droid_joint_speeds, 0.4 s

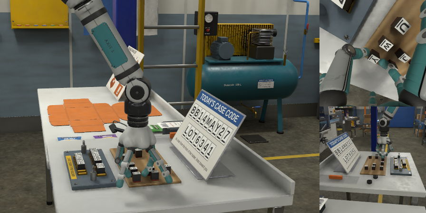R joints 22 60 88 1 31 2, 593 -210 27, 0 1 -100, 91 -41 0, 94, tips 0 -24 147, 111 -36 130, 13 18 146, -69 95 129, -111 -36 130. Torso joints 863. Base. Camera 178 -1453 563, 35 90 -25, 93 -35 2

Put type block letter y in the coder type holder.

[0.00, 0.00, 0.00, 0.00, 0.00, 0.00, 0.46, 0.000, 0.015, 0.000, 0.000, 0.000, 0.000, -0.011, -0.012, 0.000, 0.000, 0.000, 0.000, 0.000, 0.000, 0.000, 0.000, 0.000, 0.000, 0.000]
